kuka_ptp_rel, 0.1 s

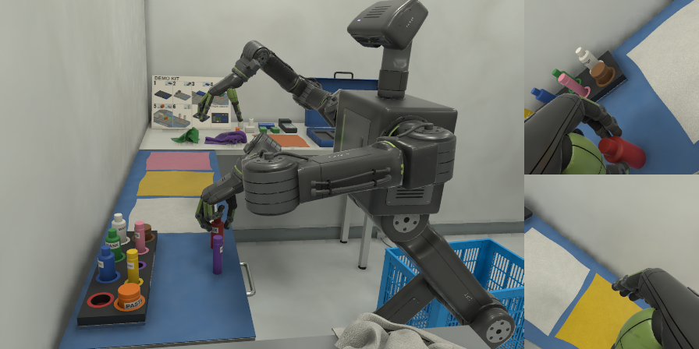R joints 46 88 -14 123 86 -87 33, 383 -379 1059, 0 0 -100, 100 0 0, 96, tips 15 -12 123, 21 106 124, 4 106 125, -13 107 122, -28 104 102. L joints 84 14 -95 116 -134 95 -79, 418 -27 864, 1 0 -100, -100 0 -1, 28, tips 15 -23 125, 24 -67 126, 7 -66 126, -10 -41 66, -21 -40 59. Torso joints 353. Base. Camera 491 934 1321, -17 -93 -32, -98 17 5

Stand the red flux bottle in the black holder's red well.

L: GRIP(12.4)
L: SET_thumb({thumb_x 0.0, thumb_y 2.4, thumb_z 0.1})
L: SET_index({index_x 0.0, index_y 1.8, index_z 0.0})
L: SET_middle({middle_x 0.0, middle_y -2.5, middle_z 0.1})
